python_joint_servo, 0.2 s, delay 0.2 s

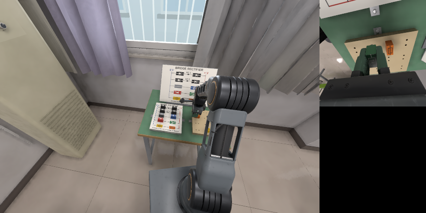R joints 16 28 107 0 45 -91, 484 -126 927, 0 0 -100, 96 -27 0, 18. Torso joints 501. Base. Camera 19 158 1529, 68 -7 -73, -10 -99 0
arm.servo_j([0.287, 0.483, 1.865, -0.003, 0.794, -1.585])
arm.gripper.move(0.018)
torso.move(0.501)
base.move(0.000, 0.000, 0.000)

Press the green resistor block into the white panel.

arm.servo_j([0.075, 0.453, 1.929, 0.004, 0.761, -1.379])
arm.gripper.move(0.009)
